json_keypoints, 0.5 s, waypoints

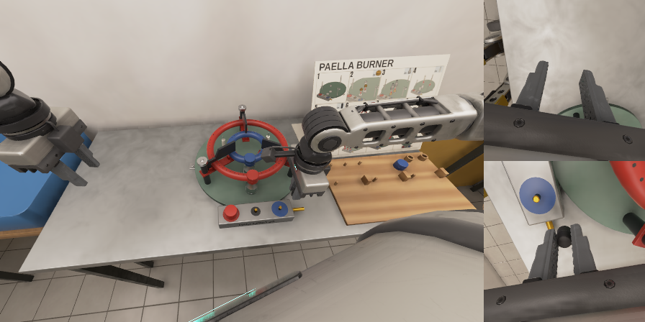R 272 -242 927, 0 0 -100, 96 -28 0, 16. L 435 193 1032, 0 0 -100, 91 -41 0, 38. Base. Head -22 51. Camera 110 -28 1342, 58 -23 -78, -37 -93 0
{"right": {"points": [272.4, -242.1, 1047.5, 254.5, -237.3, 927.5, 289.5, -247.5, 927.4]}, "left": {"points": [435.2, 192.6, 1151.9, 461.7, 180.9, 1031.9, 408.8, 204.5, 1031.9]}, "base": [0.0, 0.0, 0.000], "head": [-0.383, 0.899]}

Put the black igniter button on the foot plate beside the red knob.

{"right": {"points": [277.5, -136.8, 1039.5, 267.5, -135.8, 919.5, 287.3, -138.3, 919.5]}, "left": {"points": [435.3, 193.0, 1151.9, 461.7, 181.2, 1031.9, 408.8, 204.7, 1031.9]}}
